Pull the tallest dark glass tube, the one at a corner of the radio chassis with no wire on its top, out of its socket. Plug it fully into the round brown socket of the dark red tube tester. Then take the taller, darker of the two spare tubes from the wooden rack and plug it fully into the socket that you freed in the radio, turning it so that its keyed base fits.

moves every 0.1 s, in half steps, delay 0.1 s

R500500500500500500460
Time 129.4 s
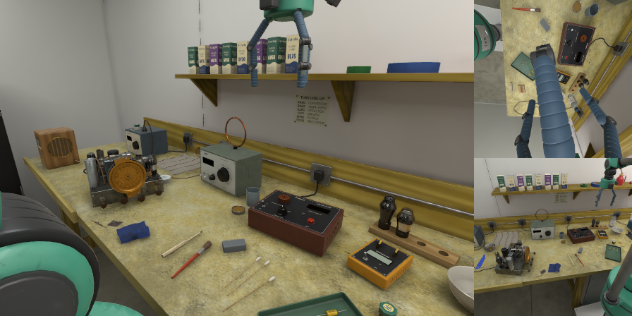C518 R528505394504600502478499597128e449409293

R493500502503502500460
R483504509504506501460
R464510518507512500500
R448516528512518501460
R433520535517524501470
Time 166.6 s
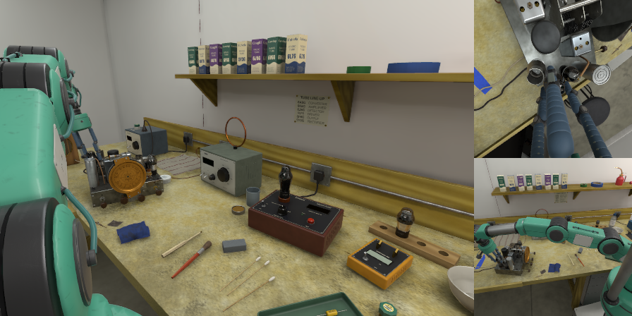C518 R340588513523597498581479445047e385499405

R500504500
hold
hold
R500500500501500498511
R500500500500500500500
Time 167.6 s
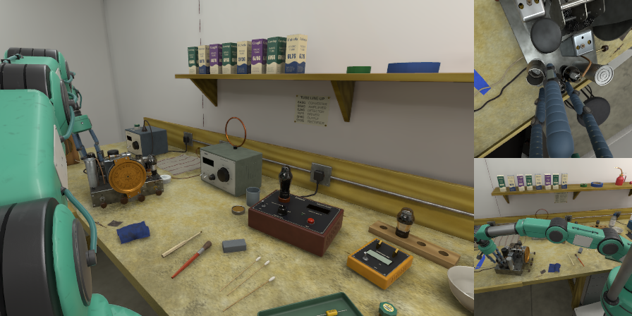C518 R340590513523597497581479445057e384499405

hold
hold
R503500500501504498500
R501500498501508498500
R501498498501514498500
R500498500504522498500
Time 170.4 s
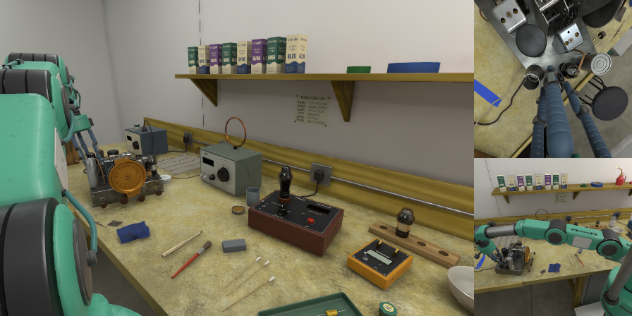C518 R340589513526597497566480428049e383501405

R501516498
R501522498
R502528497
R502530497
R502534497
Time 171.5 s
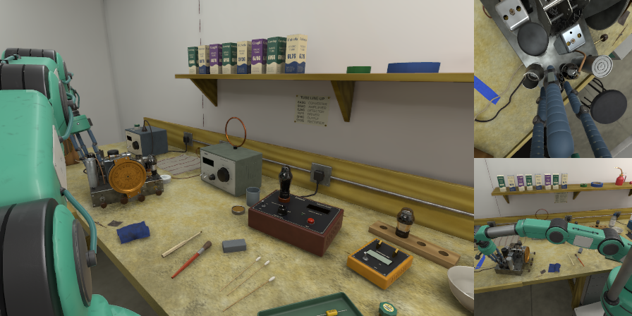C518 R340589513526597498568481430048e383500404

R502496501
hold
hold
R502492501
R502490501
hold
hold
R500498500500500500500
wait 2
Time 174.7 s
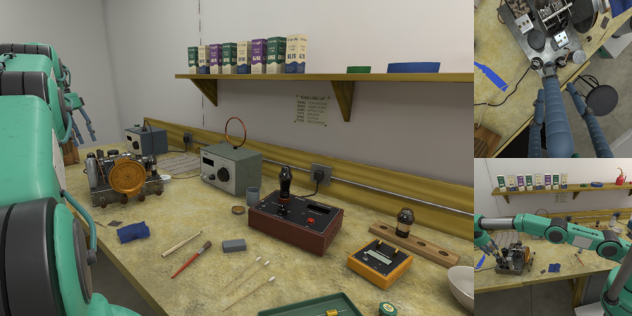C518 R336565511526597498568480430067e382495403

R526450447
R521466456
R516474469
R508486483
hold
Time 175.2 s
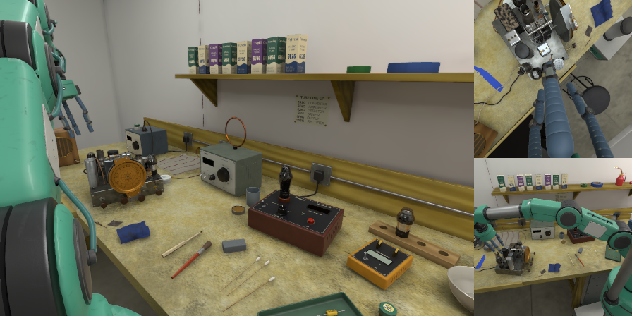C518 R342553499526597498568480430067e388472391

Re500480500
R500500500
hold
R501498498
hold
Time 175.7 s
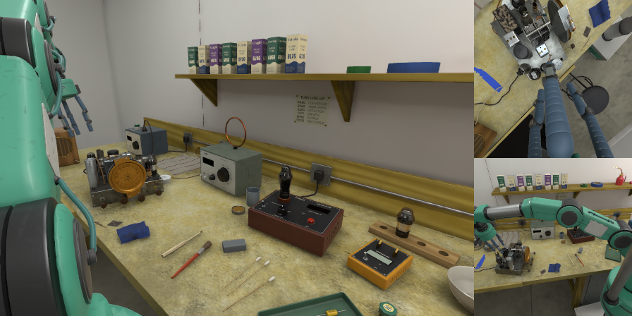C518 R342553498526597498568480430067e388471391

hold
hold
hold
hold
hold
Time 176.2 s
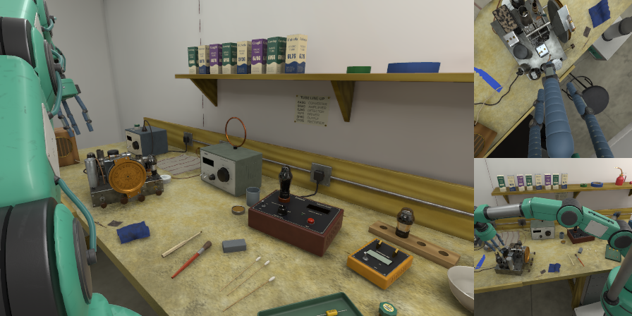C518 R342553498526597498568480430067e388471391

hold
hold
hold
hold
hold
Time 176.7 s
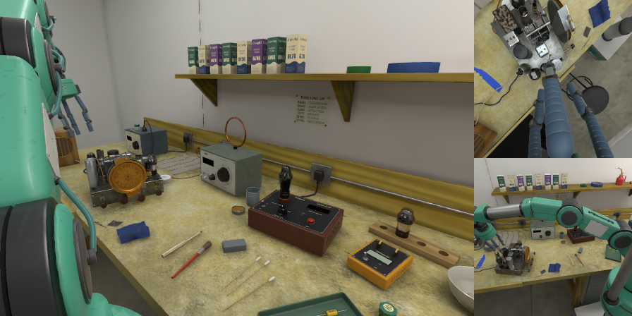C518 R342553498526597498568480430067e388471391

done
